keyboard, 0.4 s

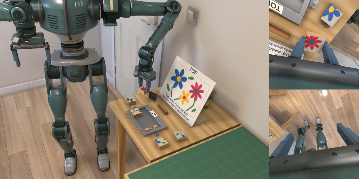R -397 518 908, 0 100 0, -99 0 -16, 110. L 71 779 1116, 0 100 0, -70 0 72, 43. Base. Camera 1666, 2 58 82, 100 -3 0

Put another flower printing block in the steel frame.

L> a2 f15 s87 e15 x13
